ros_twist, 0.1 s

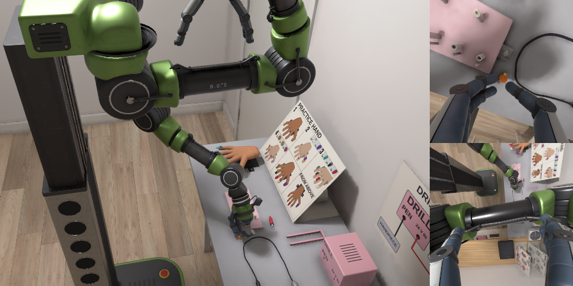R 277 -199 1628, 0 0 -100, 100 0 0, 126, tips 0 -75 146, 12 74 147, -12 74 147. L 418 -107 818, 0 0 -100, 34 -94 0, 13, tips 0 16 145, 12 -15 147, -12 -15 146. Base. Camera 88 -982 2021, 19 74 -65, 98 -22 3

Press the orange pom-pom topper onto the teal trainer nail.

right_twist: {linear: {x: 0.000, y: 0.000, z: 0.000}, angular: {x: 0.00, y: 0.00, z: 0.00}}
right_gripper: {position: 0.126}
right_thumb: {thumb_x: 0.000, thumb_y: 0.000, thumb_z: 0.000}
right_index: {index_x: 0.000, index_y: 0.000, index_z: 0.000}
right_middle: {middle_x: 0.000, middle_y: 0.000, middle_z: 0.000}
left_twist: {linear: {x: 0.009, y: -0.015, z: -0.010}, angular: {x: 0.00, y: 0.00, z: 0.35}}
left_gripper: {position: 0.013}
left_thumb: {thumb_x: 0.000, thumb_y: 0.000, thumb_z: 0.000}
left_index: {index_x: 0.000, index_y: 0.000, index_z: 0.000}
left_middle: {middle_x: 0.000, middle_y: 0.000, middle_z: 0.000}
cmd_vel: {linear: {x: 0.000, y: 0.000}, angular: {z: 0.00}}
